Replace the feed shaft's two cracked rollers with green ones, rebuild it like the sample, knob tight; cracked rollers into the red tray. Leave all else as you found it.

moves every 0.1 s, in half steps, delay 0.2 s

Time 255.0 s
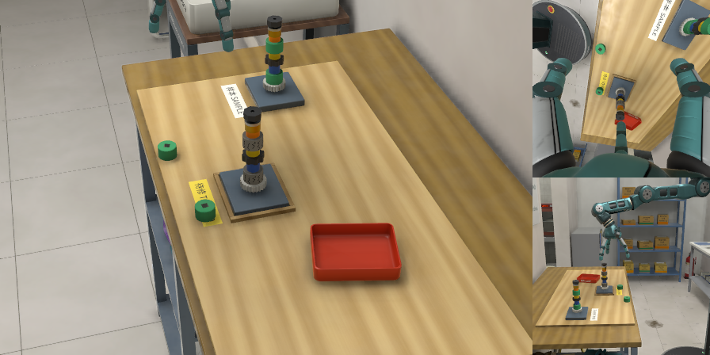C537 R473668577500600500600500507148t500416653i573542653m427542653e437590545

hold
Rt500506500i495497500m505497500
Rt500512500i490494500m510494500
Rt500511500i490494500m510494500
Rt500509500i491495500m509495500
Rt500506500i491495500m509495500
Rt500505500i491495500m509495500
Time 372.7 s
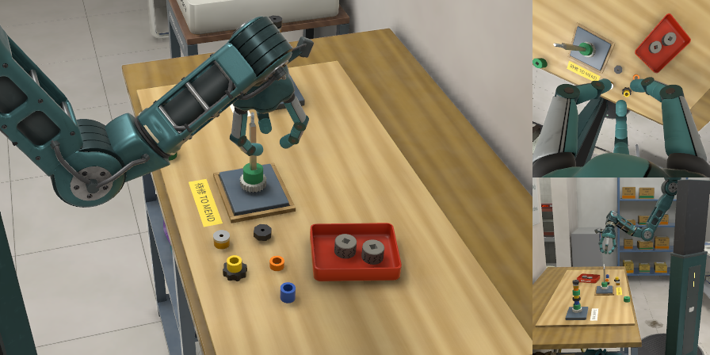C537 R504680501509599513513512401036t500473652i522513652m477513652e445655458

R520558418487530511500
R518578432487524509500
R511594453490518506500
R507604471495512503500
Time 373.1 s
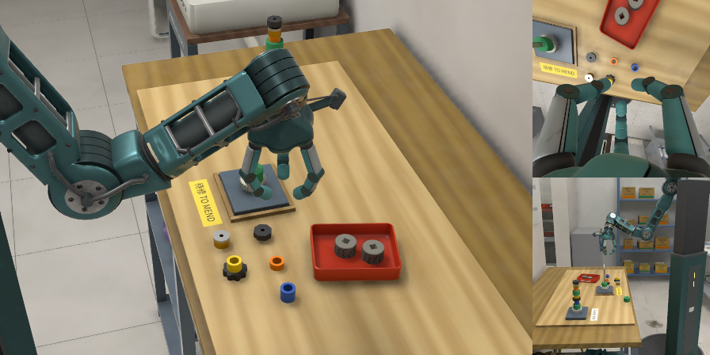C537 R508690484502600504492504400036t500473652i523513652m477513652e444656453

R504604484
R501598494498502500500
R500578498
R500550500
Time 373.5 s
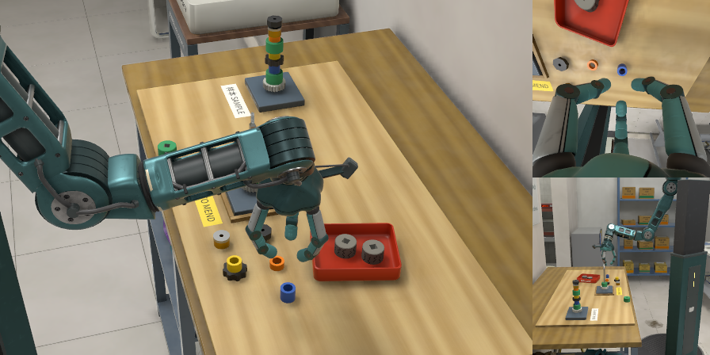C537 R509712478499600500484500401036t500473652i523513652m477513652e441657452

R500524502
hold
hold
hold
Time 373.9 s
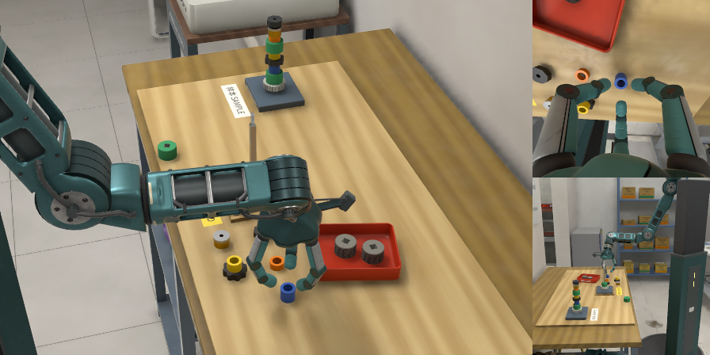C537 R509722478500600500484500401036t500473652i523513652m477513652e442657452

R500512500t500501500
R500526500t500502499i497499499m502499499
R500530500t500505498i493496497m507496497
R500526500t500501500i499499500m501499500
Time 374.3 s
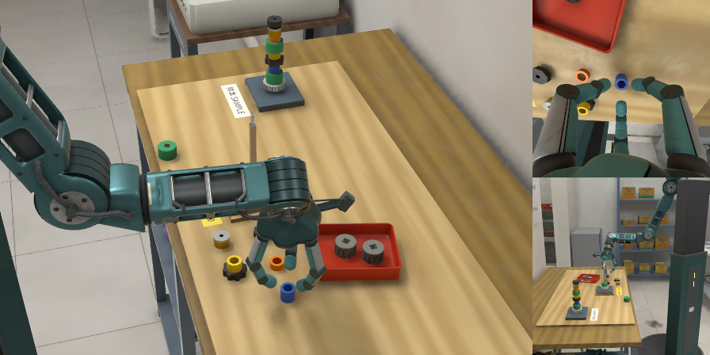C537 R509724478500600500484500401036t500474652i523513652m477513652e442657452

R500516500t500503499i497498499m503498499
Rt500498501i503502502m497501502
hold
Rt500500501i500500501m500500501
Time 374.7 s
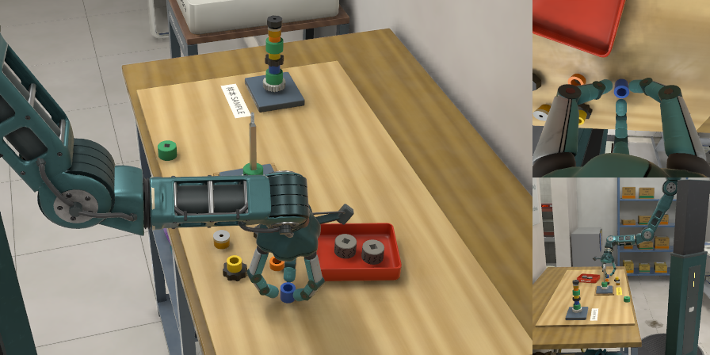C537 R509729478500600500484500401028t500477651i519511651m481511651e443657452

Rt500503501i497498501m503498501
Rt500504500i496498500m504498500
Rt500505500i496497500m504498500
Rt500505500i495497500m505497500
Rt500505500
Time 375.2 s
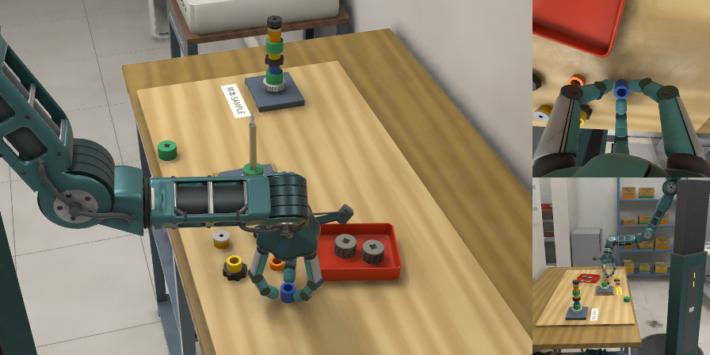C537 R509729478500600500484500401025t500479652i518510653m482510653e442657452

Rt500499500i499500500m502499500
Rt500503498i495497497m504497497
Rt500506497i492495495m507496495
Ri493496496m507496496
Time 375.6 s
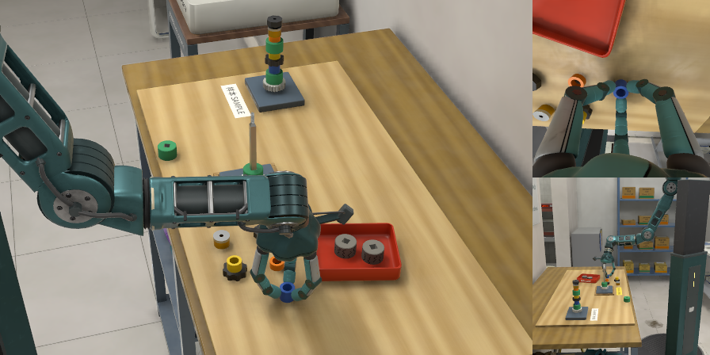C537 R509729478500600500484500401020t500481653i516509653m484509653e442657452

hold
Rm506497498
hold
R500498500
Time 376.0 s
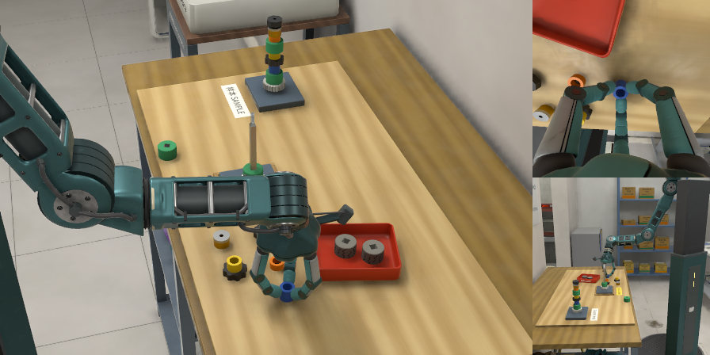C537 R509729478500600500484500401018t500482652i515508652m485509652e442657452

R500486500
R500470500
R500442500
R500418502
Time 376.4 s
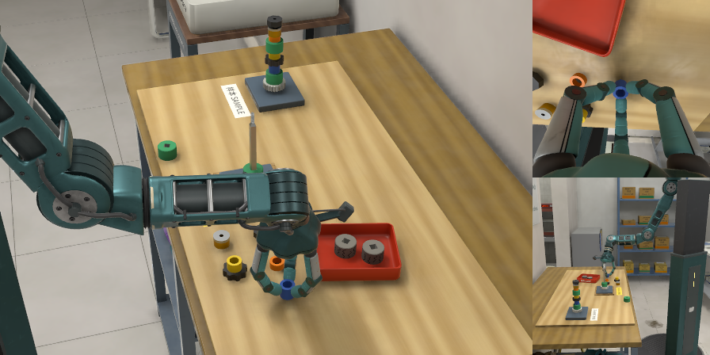C537 R509725478500600500484500401018t500482652i515508652m485509652e442657452

R498404510
R495398521
R492398533
R489404547
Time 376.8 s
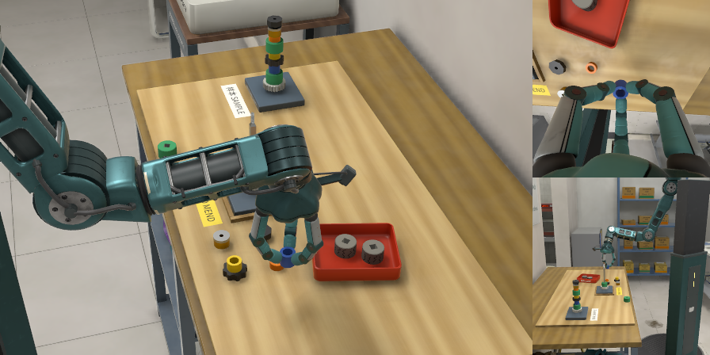C537 R509705480500600500484500401018t500482652i515508652m485509652e441657453

R487416563
R484426574
R480442586
R479458596
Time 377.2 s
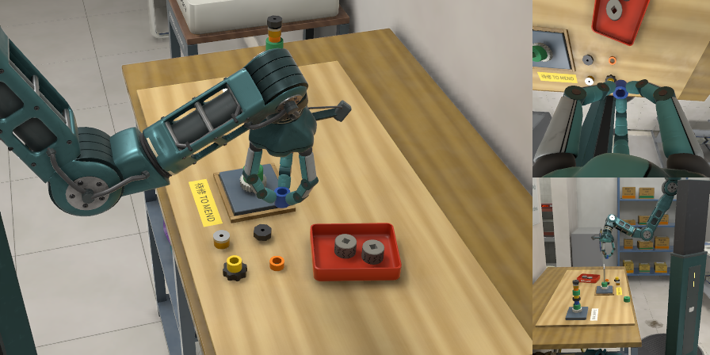C537 R505684496500600500484500401018t500482652i515508652m485509652e445655459

R478472602i495496498m505495497
R475484603i495496498m505495497
R475494605i495496497m505495497
R477498605i494495497m505495497
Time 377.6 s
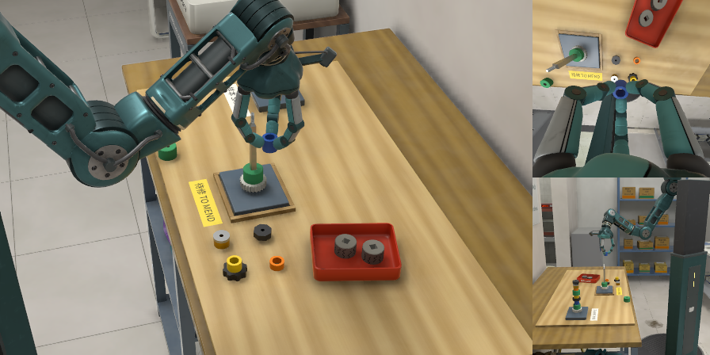C537 R501679516500600499484499401018t500482652i515509652m485509652e447651469

R479500598i494495497m505495497
R480500586i495495497m505495497
R485500564i495495497m505495497
R491500539i495495497m505495497
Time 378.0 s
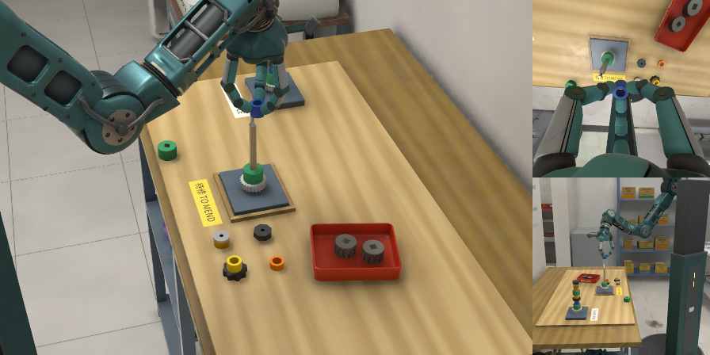C537 R496679537500600499484499401018t500482652i515509652m485509652e447647481

R496500516i495495497m505495497
R499500504i495495497m505495497
Ri495495497m505495497
Ri495495497m505495497
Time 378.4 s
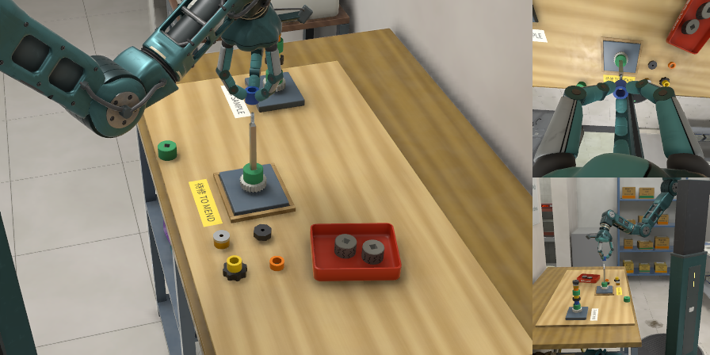C537 R495679543500600500484500401018t500482652i515509652m485509652e447645484

Ri495495497m505495497
R500508498i495495497m505495497
R500518498i495495497m505495497
R499526498i495495497m505495497
R499530498i495495497m505495497
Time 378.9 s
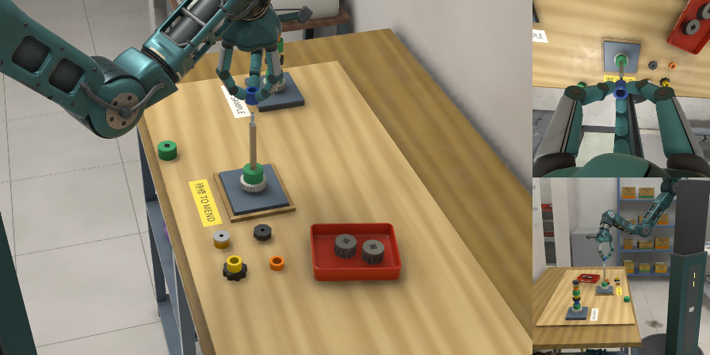C537 R495680543500600500484500401018t500482652i515509652m485509652e447646483

R500530500i495495497m504495497
R500528500i495495498m504495498
R500528500i495495498m504495498
R500530500t500506497i495495497m504495497
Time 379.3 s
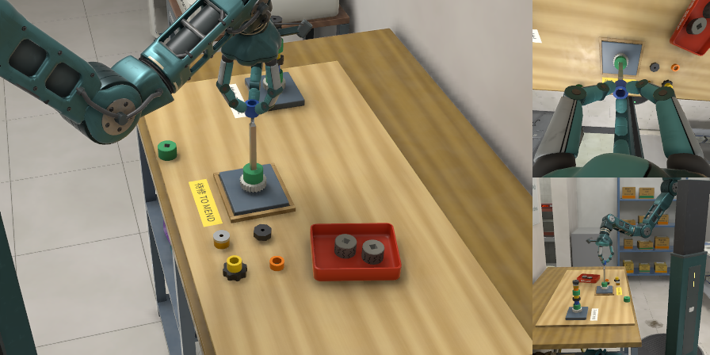C537 R495687542500600500484500401018t500482652i515508652m485509652e445647482

R500534500i495495497m505495497
R498542500i495495497m505495498
R498560500i495495497m504495498
R500574500t500505498i495495497m505495498
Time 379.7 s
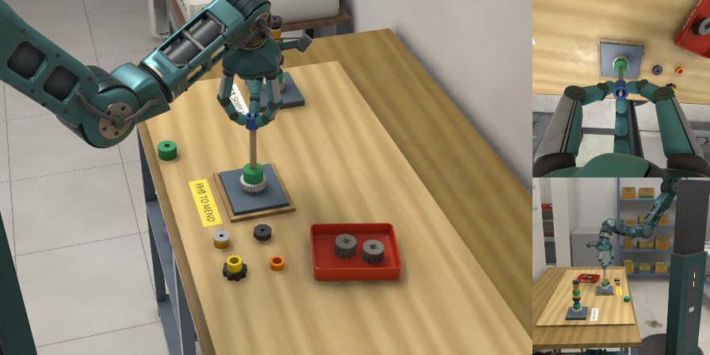C537 R495695542500600500484500401018t500482652i515509652m485509652e444648481

R500570500i495495497m505495497
R500558500i495495497m505495497
R500540500t500506498i496495497m504495497
R500524498i496495498m504495498
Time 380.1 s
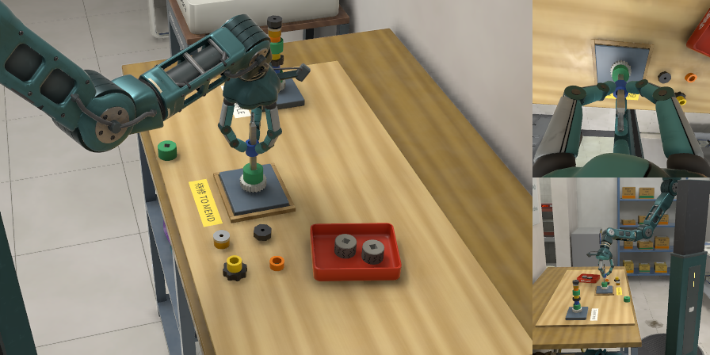C537 R495710543500600500484499401018t500482652i515508652m485509652e444649481

R500510500i496495498m504495498
R500502500t500504498i497496498m503496498
Rt500501499i499499499m501499499
Rt500499500i500500499m499500500
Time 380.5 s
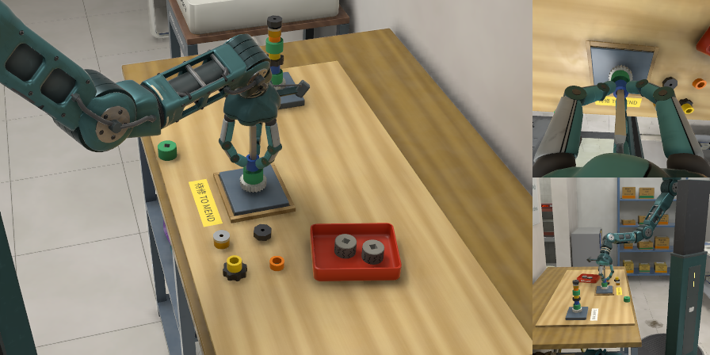C537 R495714542500600500484500401019t500482652i515509652m485509652e444649481

Rt500499500i501501500
Rt500498500i502501500m498501500
Rt500498500i502501500m498501500
Rt500495500i505503500m495503500
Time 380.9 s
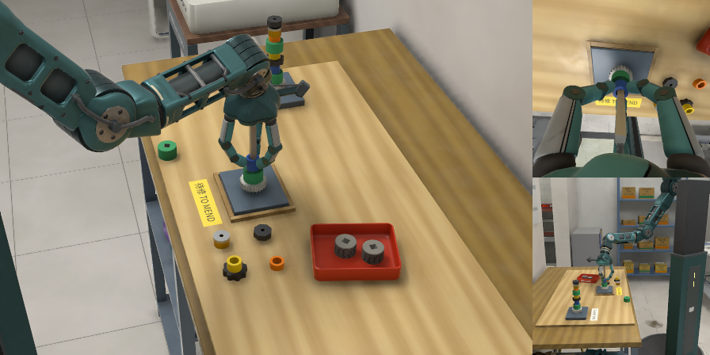C537 R495714542500600500484500401021t500480652i516509652m484509652e444649481

Ri505503500
Rm496502500
hold
R500496500t500499500
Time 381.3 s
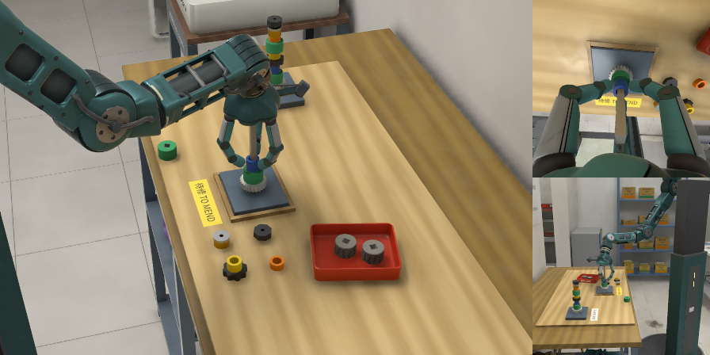C537 R495714542500600500484500401031t500475652i521512652m479512652e444649481

R500484500
R500464500
R500438500
R500418498
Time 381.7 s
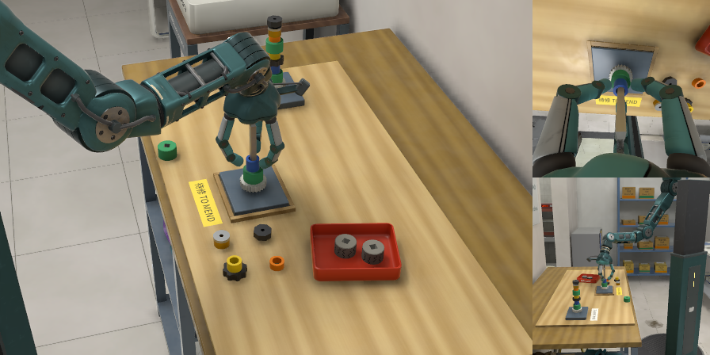C537 R495711542500600500484500401034t500474652i522513652m478513652e444649480

R500404500
R499404498t500495500i504503500m496502500
R499414496t500492500i508504500m492504500
R498436483
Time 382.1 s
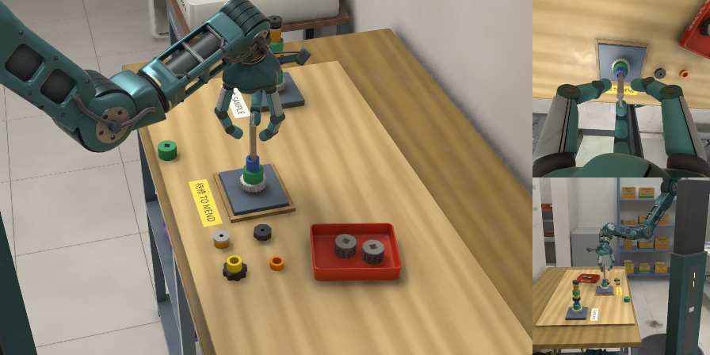C537 R495690542500600500484500401036t500473652i523513652m477513652e445648481

R496462458t500496500
R492484430
R489496409
R487502398
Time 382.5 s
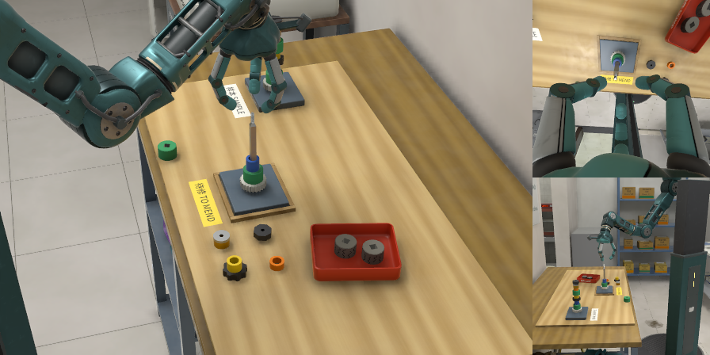C537 R494680536500600500484500401051t500466652i529517652m471517652e444650478

R488510396
R487520400
R487534407
R490550413
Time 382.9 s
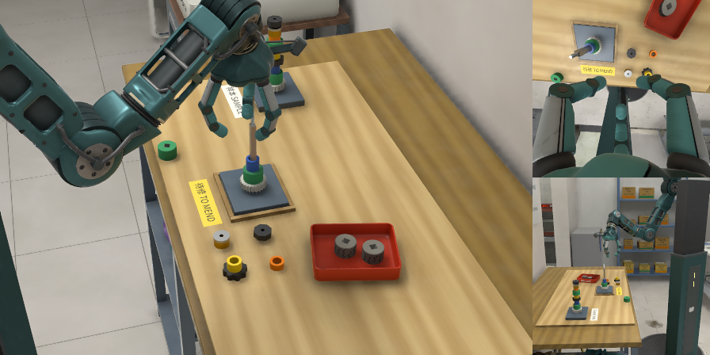C537 R491682511500600500484501401051t500466652i530517652m470517652e438657465

R491568428
R493584445
R495594462
R497598479
